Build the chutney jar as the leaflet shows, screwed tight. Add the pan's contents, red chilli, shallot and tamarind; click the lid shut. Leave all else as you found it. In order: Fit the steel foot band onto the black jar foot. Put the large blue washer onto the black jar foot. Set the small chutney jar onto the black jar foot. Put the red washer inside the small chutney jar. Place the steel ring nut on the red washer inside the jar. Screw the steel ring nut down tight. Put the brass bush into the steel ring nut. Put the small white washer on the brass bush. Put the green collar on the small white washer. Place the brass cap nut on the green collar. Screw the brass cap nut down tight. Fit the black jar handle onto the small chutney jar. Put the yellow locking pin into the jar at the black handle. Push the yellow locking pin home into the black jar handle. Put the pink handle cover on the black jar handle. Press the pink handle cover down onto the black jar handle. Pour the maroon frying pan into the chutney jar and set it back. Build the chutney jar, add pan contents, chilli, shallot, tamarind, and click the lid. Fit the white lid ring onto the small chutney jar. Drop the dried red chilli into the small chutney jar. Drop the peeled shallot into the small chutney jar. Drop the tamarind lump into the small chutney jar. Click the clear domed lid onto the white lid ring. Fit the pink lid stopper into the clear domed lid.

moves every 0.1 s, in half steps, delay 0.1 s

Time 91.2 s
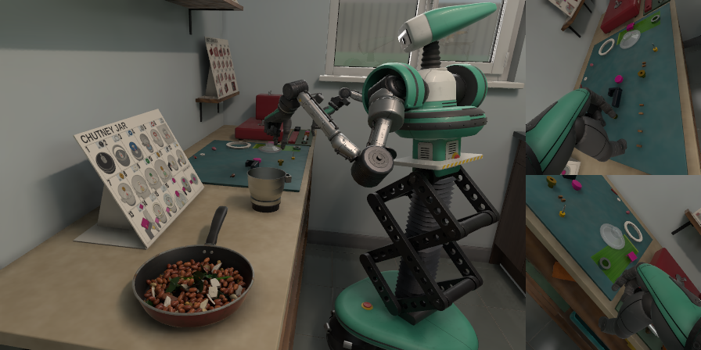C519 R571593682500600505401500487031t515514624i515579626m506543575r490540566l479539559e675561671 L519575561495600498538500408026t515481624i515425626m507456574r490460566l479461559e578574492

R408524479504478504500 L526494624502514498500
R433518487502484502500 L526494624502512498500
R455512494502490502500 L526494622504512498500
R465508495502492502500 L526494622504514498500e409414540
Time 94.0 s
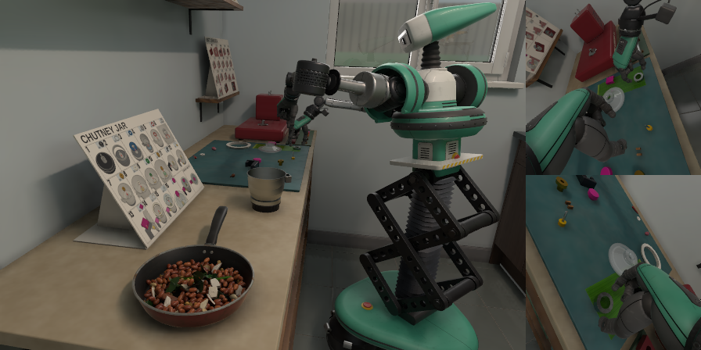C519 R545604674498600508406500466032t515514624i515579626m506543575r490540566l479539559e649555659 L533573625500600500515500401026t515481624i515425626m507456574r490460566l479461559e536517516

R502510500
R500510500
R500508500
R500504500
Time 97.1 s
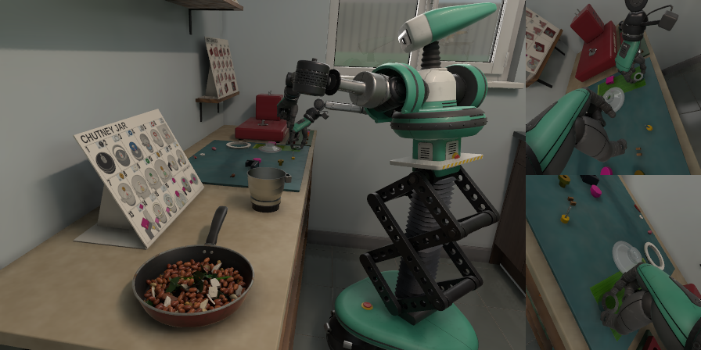C519 R545607673497600508406500466018t515523624i515570626m506543568r490540561l479540555e649556658 L533572625500600500515500401026t515481624i515425626m507456574r490460566l479461559e536517516

R502490500m500500497r500501497l500501498
R506474500
R522460498500486500500
R542456497500466500500i502488497m500501498r499501499l500501499
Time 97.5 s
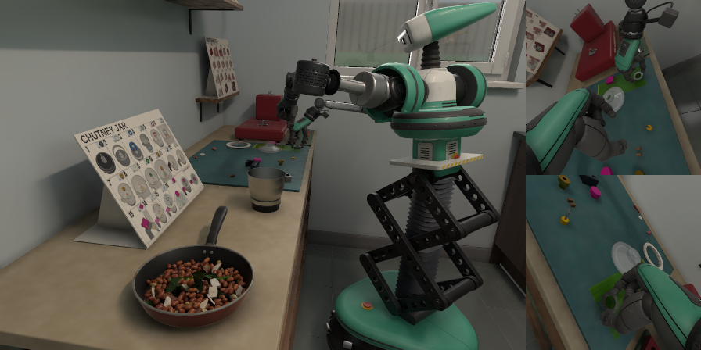C519 R546605673497600508406500466018t516523624i514570626m506543565r490541557l479541552e650556659 L533573625500600500515500401026t515481624i515425626m507456574r490460566l479461559e536517516

R556456493498452500500
R560456493498446500500
R560456495498444500500t500512497m500501499r500502499
R560454495500444500500
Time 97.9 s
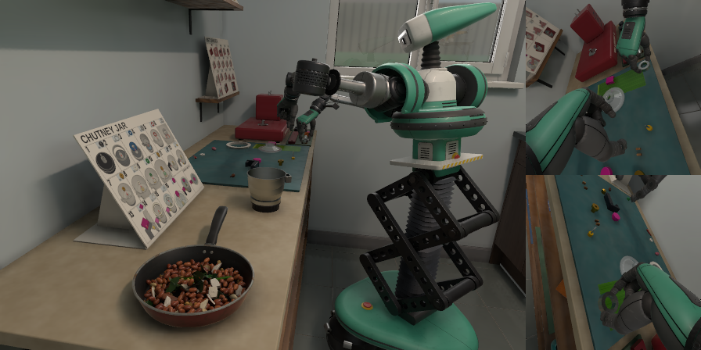C519 R556596673495600507421500439019t516523625i515569626m506544563r490541557l478542551e655555664 L533572625500600500515500401026t515481624i515425626m507456574r490460566l479461559e536517516

R562454495500444498500
R562454495498444498500
R562454495498444498500
R562456495500444498500e507470513
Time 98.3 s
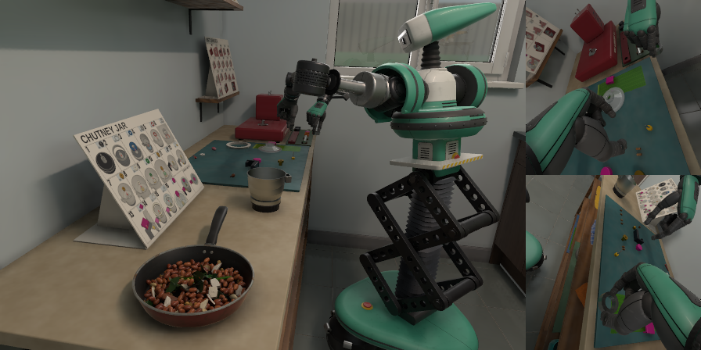C519 R569586672492600504451500413019t515523624i515570626m506545562r490543556l478542551e659552667 L533573625500600500515500401026t515481624i515425626m507456574r490460566l479461559e536517516

R560456495500444498500e509458517
R558458495498446498500e512454519
R548464496498456498500e509462515
R534474497498468498500
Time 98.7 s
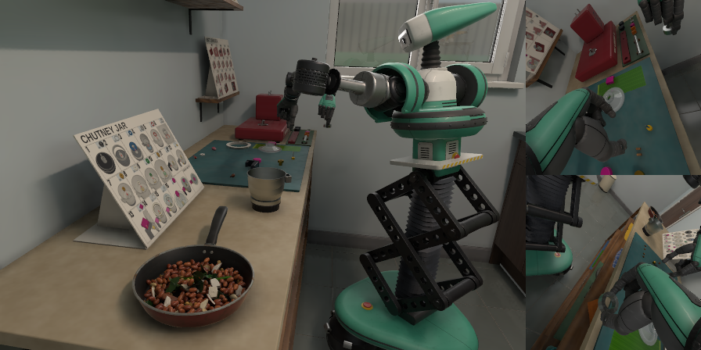C519 R581577671491600501488500401019t515523624i515570626m506545562r490543556l478542551e661545671 L533573625500600500515500401026t515481624i515425626m507456574r490460566l479461559e536517516

R526480496500476498500
R520484498500480498500e502486502
R514488499500486498500e502486502
hold
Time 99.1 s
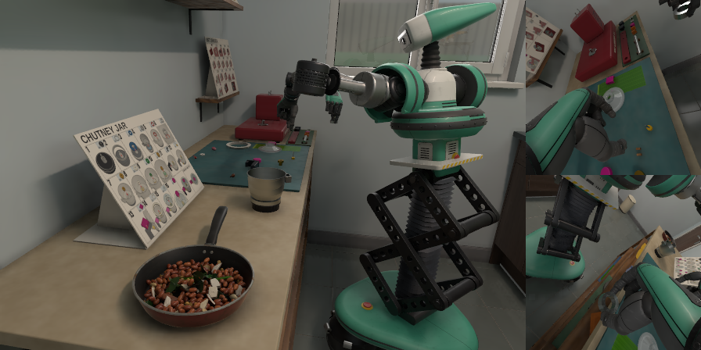C519 R587573670491600499508500400019t515523624i515570626m506545562r490543556l478542551e662541672 L533573625500600500515500401026t515481624i515425626m507456574r490460566l479461559e536517516

hold
hold
B499500500
B490503500
B475508500
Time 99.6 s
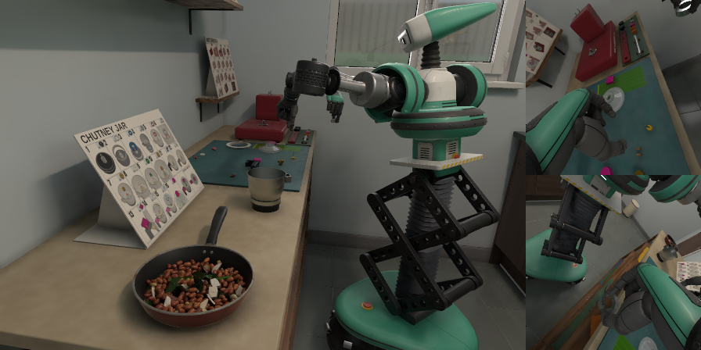C519 R588572670492600499511500401019t515523624i515570626m506545562r490543556l478542551e662540672 L533573625500600500515500401026t515481624i515425626m507456574r490460566l479461559e536517516

B461512500
R505490484 B455513500
B456513500
B464510500
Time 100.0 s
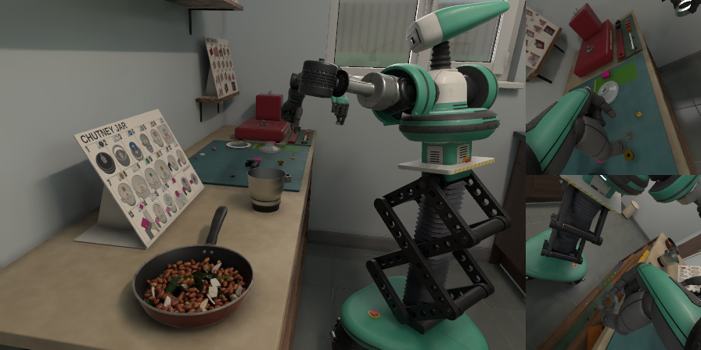C519 R592572656492600499511500401019t515523624i515570625m506545562r490543556l478542551e667540658 L538572610500600500515500401026t515481624i515425626m507456574r490460566l479461559e541517502

B478506500
B492503503
B498504510
B497508521
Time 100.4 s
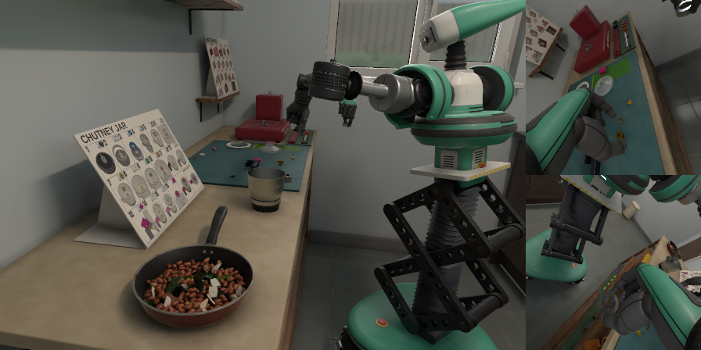C519 R596572645492600499511500401019t515523624i515570625m506545562r490543556l478542551e670540648 L541572599500600501515501401026t515481624i515425626m507456574r490460566l479461559e544517491

B494512533
B492516544
B491520553
B490522561
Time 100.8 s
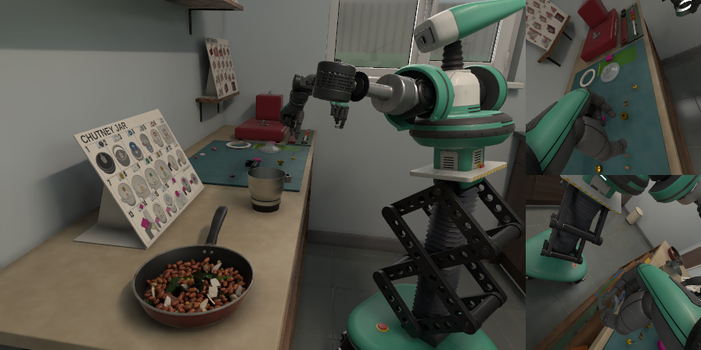C519 R584572634492600498520500402019t515523624i515570625m506545562r490543556l478542551e657540644 L534572584500600500524500403026t515481624i515425626m507456574r490460566l479461559e547517476

B488524569
B487526575
B486528578
B485529580
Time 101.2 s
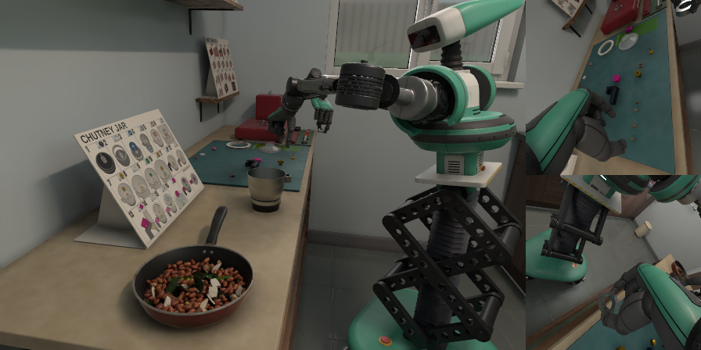C519 R561572607493600496539499408019t515523624i515570625m506545562r490543556l478542551e632540630 L522573548500600500542500409026t515481624i515425626m507456574r490460566l479461559e556517444

B485529581
B486528579
B487527576
B488526571
